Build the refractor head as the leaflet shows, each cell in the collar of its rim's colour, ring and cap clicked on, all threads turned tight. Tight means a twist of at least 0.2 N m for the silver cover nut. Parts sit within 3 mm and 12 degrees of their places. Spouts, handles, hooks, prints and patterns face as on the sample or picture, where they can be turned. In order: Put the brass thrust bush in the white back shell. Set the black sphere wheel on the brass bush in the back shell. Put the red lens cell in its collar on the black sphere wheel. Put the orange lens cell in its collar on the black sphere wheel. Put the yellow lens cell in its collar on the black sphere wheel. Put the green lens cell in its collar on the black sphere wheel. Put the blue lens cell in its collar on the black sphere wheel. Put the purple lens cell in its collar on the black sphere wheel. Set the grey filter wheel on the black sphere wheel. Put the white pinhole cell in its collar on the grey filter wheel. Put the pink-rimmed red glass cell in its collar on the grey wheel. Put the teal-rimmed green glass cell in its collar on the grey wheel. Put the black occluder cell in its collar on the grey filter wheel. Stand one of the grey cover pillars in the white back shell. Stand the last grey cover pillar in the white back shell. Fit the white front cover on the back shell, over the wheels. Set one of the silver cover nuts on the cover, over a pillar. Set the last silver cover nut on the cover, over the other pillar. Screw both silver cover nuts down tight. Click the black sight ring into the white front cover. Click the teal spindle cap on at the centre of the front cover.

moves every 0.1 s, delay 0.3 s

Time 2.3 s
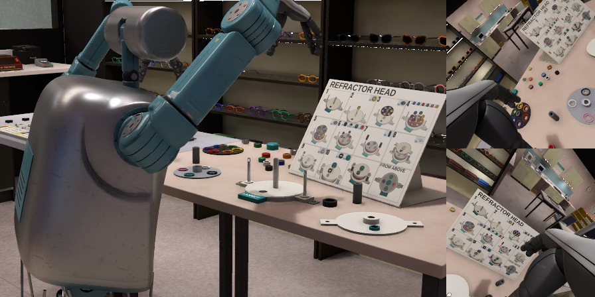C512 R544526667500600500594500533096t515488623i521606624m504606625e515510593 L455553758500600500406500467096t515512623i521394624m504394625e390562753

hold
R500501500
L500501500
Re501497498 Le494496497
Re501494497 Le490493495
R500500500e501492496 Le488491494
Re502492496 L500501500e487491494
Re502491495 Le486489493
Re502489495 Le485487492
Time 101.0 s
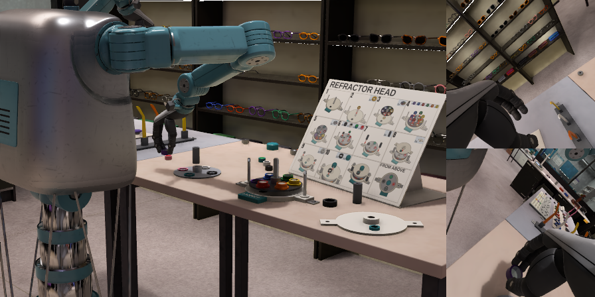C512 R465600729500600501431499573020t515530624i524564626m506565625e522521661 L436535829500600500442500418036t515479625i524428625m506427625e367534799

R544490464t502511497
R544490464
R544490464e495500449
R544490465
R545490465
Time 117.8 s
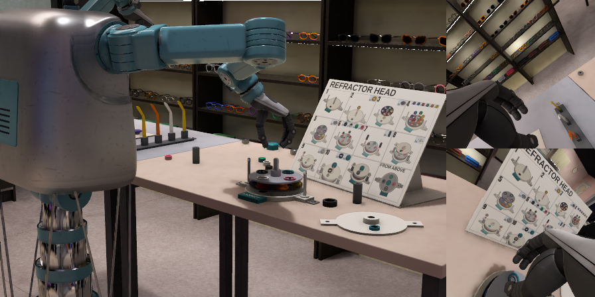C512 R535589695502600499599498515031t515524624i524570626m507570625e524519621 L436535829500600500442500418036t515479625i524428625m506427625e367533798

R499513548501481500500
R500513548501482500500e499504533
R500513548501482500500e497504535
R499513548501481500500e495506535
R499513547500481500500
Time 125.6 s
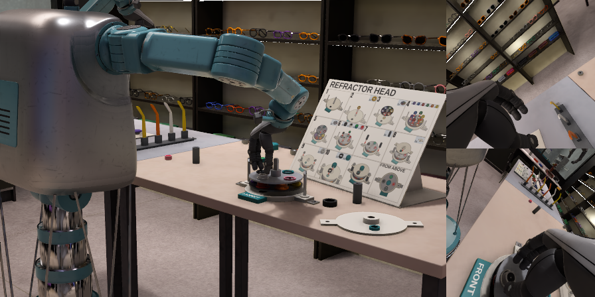C512 R526598669500600499459501591031t515523624i524570625m506570625e508526589 L436535829500600500442500418036t515479625i524428625m506427625e367534799

R472498544e521490531
R469500547e522488539
R468502548501500500500e521490544
R468505548e519493550
R469507548e516493554
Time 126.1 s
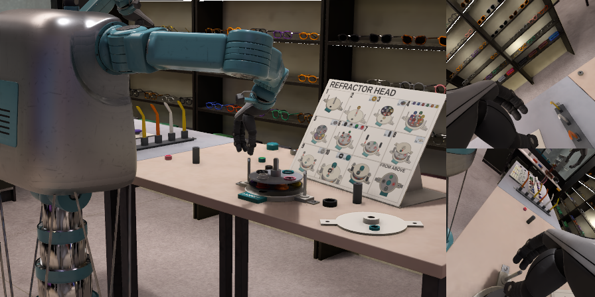C512 R514590689501600499459501591031t515523624i524570625m506570625e518522603 L436535829500600500442500418036t515479625i524428625m506427625e367533799

R469507548e512494557
R469507547e507497558
R469507547e502499559
R469507548e497502560
R469507548e493505557
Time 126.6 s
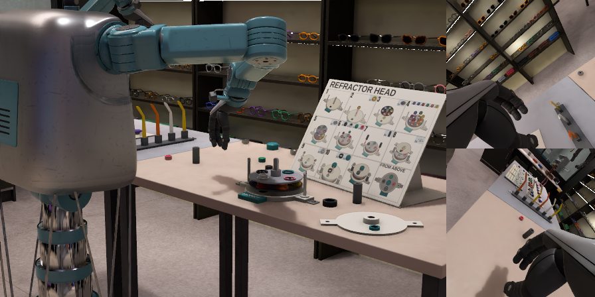C512 R497593715501600499459501591031t515523624i524570625m506570625e525518633 L436535829499600500442500418036t515479625i524428625m506427625e367534799

R470508548e489508554
R470507549e484509554
R470509548e481511550
R470510548e476513549
R471511548e472514547
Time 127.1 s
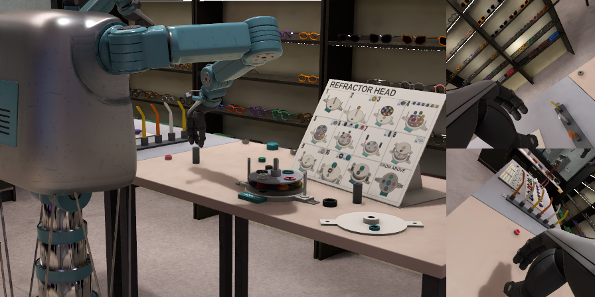C512 R480597741500600499459501591031t515523624i524570625m506570625e521521664 L436535829500600500442500418036t515479625i524428625m506427625e367534799

R472511546e470515542
R475509540e472514534
R480507533e475512527
R487506523e482509517
R492503515e488506510
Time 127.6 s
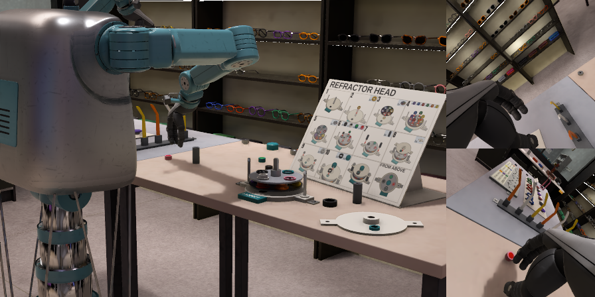C512 R464602766500600500459501591031t515523624i524570625m506570625e506528688 L436535829500600500442500418036t515479625i524428625m506427625e367534799

R497501507e494503505
Re499500501
hold
R500500500
R500501500
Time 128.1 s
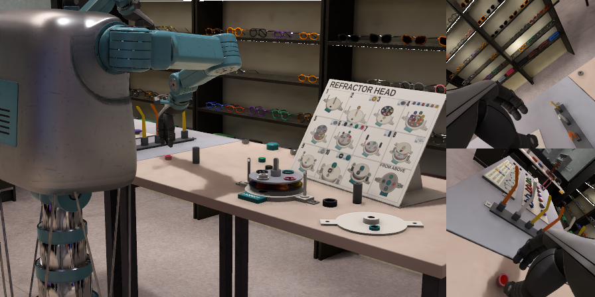C512 R459604775501600500459500591031t515523624i524570625m506570625e500530694 L436535829500600500442500418036t515479625i524428625m506427625e367534799

R501508500500500501500
R502515501
R501520500
R500520500t500503500i500497500m500497500
R500517500t500506500i500495500m500495500
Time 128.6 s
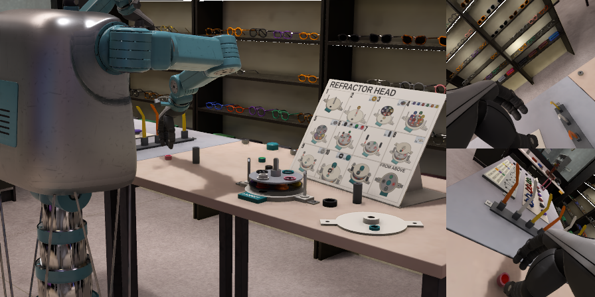C512 R459606775500600500459500591031t515523624i524570625m506570625e500531693 L436535829500600500442500418036t515479625i524428625m506427625e367534799

R501511500m500495500
R500505500t500505500i500495500m500495500
Rt500504500i500495500m500495500
R500500500t500504500i500495500m500495500
Rt500499500i500497500m500495500
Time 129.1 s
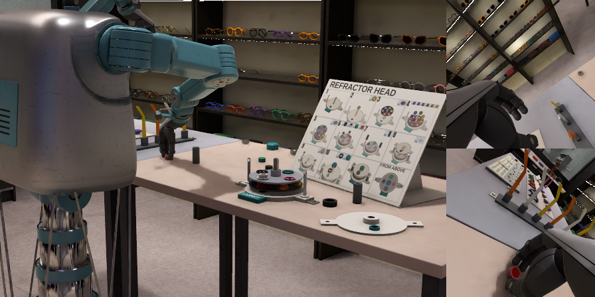C512 R459615775500600500459500591021t515529624i524565625m506564625e499538694 L436535829500600500442500418036t515479625i524428625m506427625e367534799

Rt500504499i499499499m500499499
Rt500509497i499498499m500498498
Rt501513497i499497499m500497498
Rt501511497i499496499
R500498500i499494498m500495498
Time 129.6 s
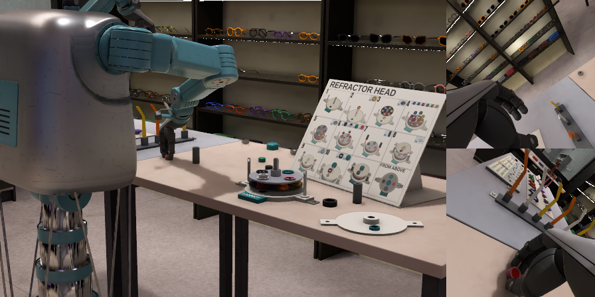C512 R459615775500600500459500591017t515530624i524562625m506561625e499538694 L436535829500600500442500418036t515479625i524428625m506427625e367534799

R500490500
R501480499e505484499
R505475494500501500500
R511476486500502500500
R520478475500503500500
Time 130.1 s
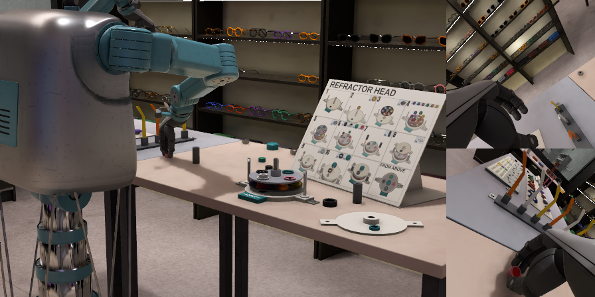C512 R459610775500600500459500591015t515531624i524562625m507562625e500535694 L436535829500600500442500418036t515479625i524428625m506427625e367534799

R527480466500504500500
R530483462500505500500e530481462
R531486461500506500500e527483460
R532490460499506500500e524487458
R533493458499506500500e522491454
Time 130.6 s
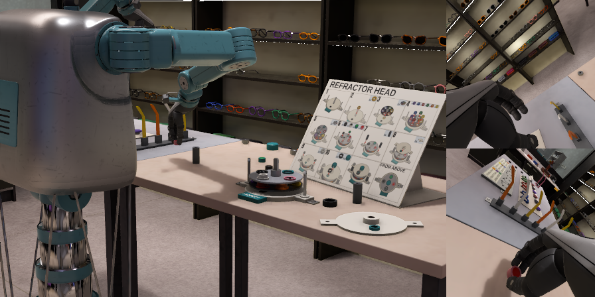C512 R470599761500600501465499594015t515531624i524562625m507562625e513524680 L436535829500600500442500418036t515479625i524428625m506427625e367534799

R534494457499506500500e519492451
R534494458499506500500e515493451
R534493458500505500500e511493449
R534494458500506500500e508493446
R534493458499506500500e503495448
